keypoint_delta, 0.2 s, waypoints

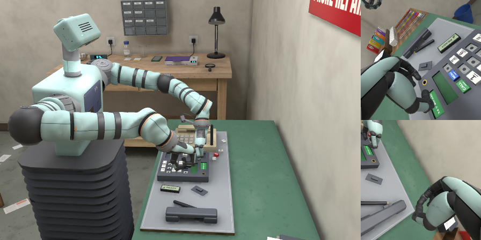R -7 542 785, 0 100 0, 94 0 33, 0, tips 14 33 90, 16 43 91, 6 37 57. L 50 669 1054, -1 100 0, 3 0 100, 14, tips 14 -21 90, 14 -58 92, 5 -37 62. Base. Camera 756, -1 43 90, 100 3 0

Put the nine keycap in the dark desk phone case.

R500500500t501501499i501498499m500500499 L545501532500499496502499505t500500500i500501500m500500500 B500500500
